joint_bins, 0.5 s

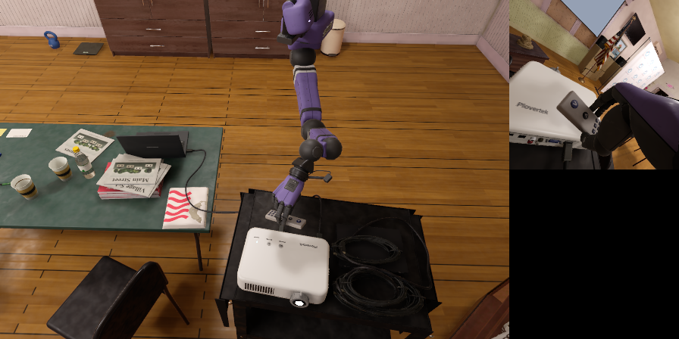R joints -32 64 63 70 -58 -43, 716 249 1216, 31 -3 -95, 95 -9 31, 37, tips 15 18 122, 23 70 123, 6 70 123, -8 29 64, -17 31 56. Torso joints 329. Base. Camera 1308 439 2128, -60 -31 -74, -47 88 1

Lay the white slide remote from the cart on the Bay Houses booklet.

128 127 129 129 128 126 60 128 128 128 128 128 128 128 128 128 128 128 128 128 128 128 128 161 63 68
